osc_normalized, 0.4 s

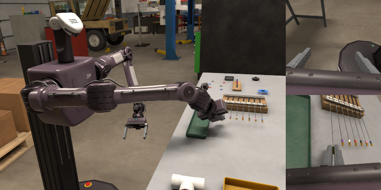R 732 102 893, 37 70 -61, 89 -8 45, 5. L 264 230 654, 15 -87 -47, -99 -12 -10, 110. Camera 755 -873 1343, -34 88 -34, 94 34 -5

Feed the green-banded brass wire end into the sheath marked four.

[-0.003, 0.102, 0.001, -0.007, -0.017, -0.012, 0.99, 0.000, 0.000, 0.000, 0.000, 0.000, 0.000, -1.00]
